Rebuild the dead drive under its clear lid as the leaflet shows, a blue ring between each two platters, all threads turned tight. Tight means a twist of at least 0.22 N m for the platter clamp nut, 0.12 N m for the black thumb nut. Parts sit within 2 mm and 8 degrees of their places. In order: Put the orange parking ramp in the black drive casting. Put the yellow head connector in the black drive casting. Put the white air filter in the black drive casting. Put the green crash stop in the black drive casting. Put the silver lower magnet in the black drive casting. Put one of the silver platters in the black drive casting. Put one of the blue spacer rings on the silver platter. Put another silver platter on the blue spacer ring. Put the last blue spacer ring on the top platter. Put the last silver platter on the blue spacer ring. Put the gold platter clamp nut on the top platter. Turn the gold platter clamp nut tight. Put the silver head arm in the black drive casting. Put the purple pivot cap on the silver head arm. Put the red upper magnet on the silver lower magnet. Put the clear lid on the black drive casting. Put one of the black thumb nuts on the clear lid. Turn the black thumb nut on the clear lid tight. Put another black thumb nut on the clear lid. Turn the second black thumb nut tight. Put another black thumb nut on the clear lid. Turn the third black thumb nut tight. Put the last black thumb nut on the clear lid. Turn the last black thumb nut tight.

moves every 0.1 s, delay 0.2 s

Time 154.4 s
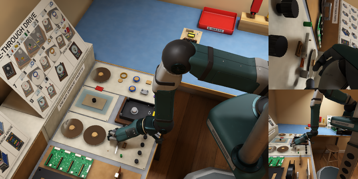C552 R476783417453567558416488446012t517528607i518565608m506544574e528660404

R500499501484510496500
R500499501484510496500
R500499501484511497500
R500499501484511497500
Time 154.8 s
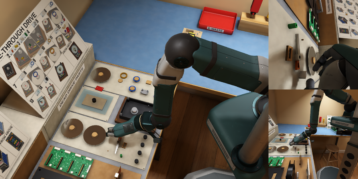C552 R476783417465581547409482462012t517528607i518565608m506544574e530655405

R499499502484512496500
R499499502485512496500
R500500502485512496500
R500500502485512497500
